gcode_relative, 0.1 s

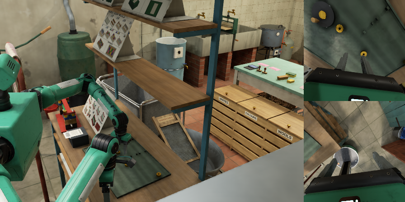R 506 -279 1186, 0 0 -100, 0 -100 0, 110. L 518 295 955, -2 0 -100, 89 -46 -1, 40. Base. Camera 621 -1097 1957, 5 90 -44, 100 -5 0

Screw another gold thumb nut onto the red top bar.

T1 G91 G1 X0.1 Y-0.6 Z-0.2
T2 G91 G1 X9.1 Y-8.9 Z-2.7 A0.0 B0.0 C2.6 S40.2
